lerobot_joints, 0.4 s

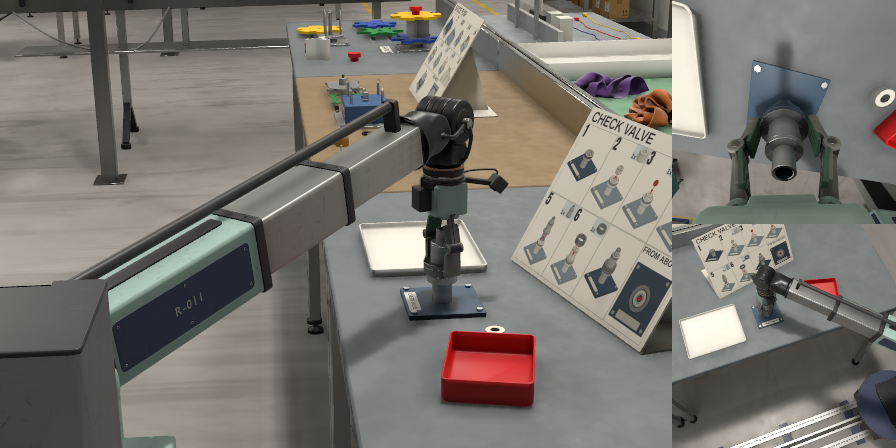R joints 41 99 162 162 0 -99 -148, 630 -512 72, 0 0 -100, -96 -28 0, 57. Torso joints 590. Base. Camera -1020 -262 673, 95 -5 -31, -6 -100 -2
{"j1.pos": 41.5, "j2.pos": 98.8, "j3.pos": 161.9, "j4.pos": 161.9, "j5.pos": 0.1, "j6.pos": -99.0, "j7.pos": -147.7, "grip.pos": 60, "t1.pos": 589.6, "forward.pos": 0.0, "left.pos": 0.0, "turn_left.pos": 0.0}

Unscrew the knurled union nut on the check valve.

{"j1.pos": 41.5, "j2.pos": 98.8, "j3.pos": 161.8, "j4.pos": 161.8, "j5.pos": 0.0, "j6.pos": -99.0, "j7.pos": -166.9, "grip.pos": 70, "t1.pos": 589.6, "forward.pos": 0.0, "left.pos": 0.0, "turn_left.pos": 0.0}
